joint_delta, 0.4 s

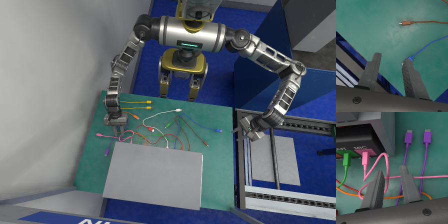R joints 11 34 -4 107 35 -73 3, 511 -307 95, 61 12 -78, 19 -98 0, 25. L joints 60 73 -59 106 91 -77 -25, 444 314 191, 19 -28 -94, -82 -57 0, 34. Torso joints 455. Base. Camera 666 -42 971, -35 -1 -94, -14 99 4

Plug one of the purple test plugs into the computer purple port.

R534493492317576662341497 B500500500
